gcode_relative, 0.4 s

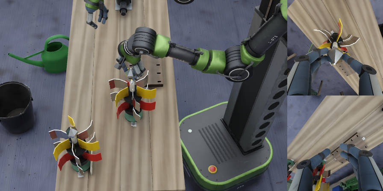R 543 -401 267, -4 6 -100, -86 -50 0, 23, tips 0 -21 145, 12 20 147, -12 20 147. L 533 -57 309, -1 2 -100, 47 -88 -2, 33, tips 0 25 145, 12 -25 146, -12 -24 147. Base. Camera 873 844 1543, -23 -52 -82, -91 41 -1

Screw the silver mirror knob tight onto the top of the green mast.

T1 G91 G1 X0.0 Y0.0 Z0.0 A0.0 B0.0 C0.0 S23.8
T2 G91 G1 X-0.2 Y0.6 Z-20.6 A0.2 B0.4 C0.0 S17.7
